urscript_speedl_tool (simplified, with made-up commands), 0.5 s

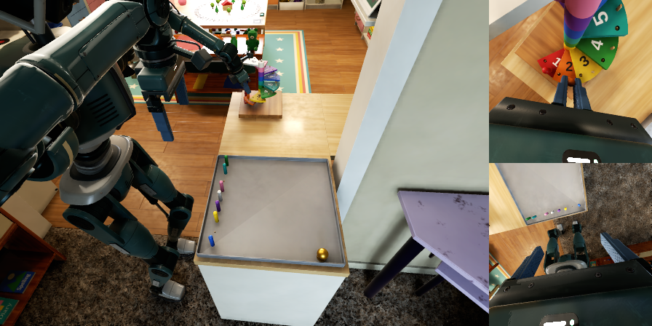R -157 331 443, 0 100 0, -10 0 -100, 110. L -16 677 1085, 33 93 15, 42 0 -91, 12. Base. Camera 801, -3 74 68, 100 4 0

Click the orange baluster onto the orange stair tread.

right: speedl(in_tool([0.000, 0.000, 0.000, 0.00, 0.00, 0.00]), a=5)
right: rq_move(0)
left: speedl(in_tool([-0.007, 0.001, 0.019, 0.00, 0.00, 0.00]), a=5)
left: rq_move(255)
set_base([0.000, 0.000, 0.000])
